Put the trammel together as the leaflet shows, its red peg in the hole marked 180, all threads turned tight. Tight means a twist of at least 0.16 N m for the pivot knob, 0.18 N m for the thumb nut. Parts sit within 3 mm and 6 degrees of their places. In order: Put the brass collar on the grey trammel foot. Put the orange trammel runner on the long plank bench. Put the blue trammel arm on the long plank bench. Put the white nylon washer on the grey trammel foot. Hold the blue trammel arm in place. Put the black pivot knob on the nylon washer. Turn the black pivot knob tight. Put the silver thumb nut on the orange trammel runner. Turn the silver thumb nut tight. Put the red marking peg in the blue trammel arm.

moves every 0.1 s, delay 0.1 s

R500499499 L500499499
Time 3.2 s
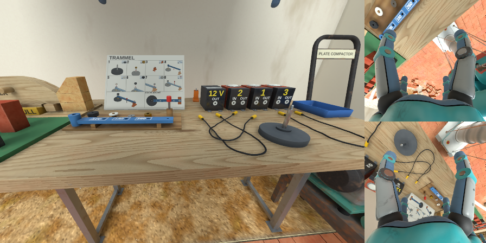C524 R555468325499600500401499486126t500427623i572500623m500572623r428500623e613428282 L462468320500600500599500514126t500573623i573500623m500427623r427500623e408428273 E492524

R500496499e502505505 L500496499
R500489499e503509511 L500489499e498501505
R501481499e503508515 L500480499e498499508
R501474499e501504515 L500474499e499494508
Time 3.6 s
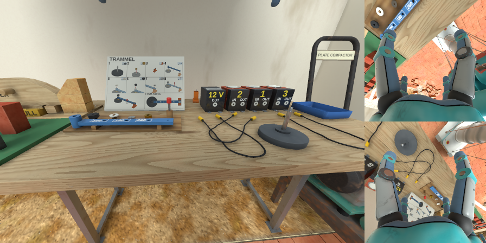C525 R555468325499600500401499486126t500427623i572500623m500572623r428500623e613434285 L462467320500600500599500514126t500573623i573500623m500427623r427500623e408431274 E492524

R500471499e498500514 L500471499e501489506
R500475499e497497512 L500475499e501488504
R500479499e498496509 L500479499e500488504
R500480499e498496509 L500481499e500488504
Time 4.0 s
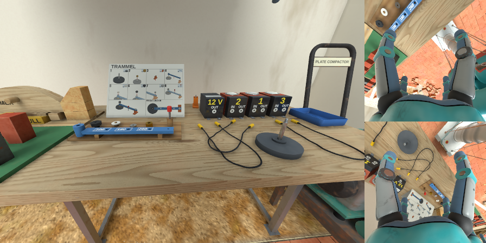C524 R555466325499600500401499486126t500427623i572500623m500572623r428500623e612442291 L462466320500600500599500514126t500573623i573500623m500427623r427500623e408435276 E492524

R500484499e498498509 L500483499e499490504
R500491499e499499506 L500490499e498496505
Re500500502 Le499501503
hold
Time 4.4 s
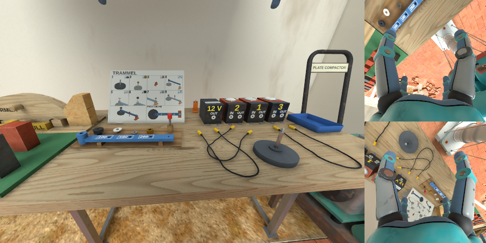C524 R555469325499600499401499486126t500427623i572500623m500572623r428500623e612448293 L462468320500600500599500514126t500573623i573500623m500427623r427500623e408439278 E492524

hold
hold
hold
B500500497
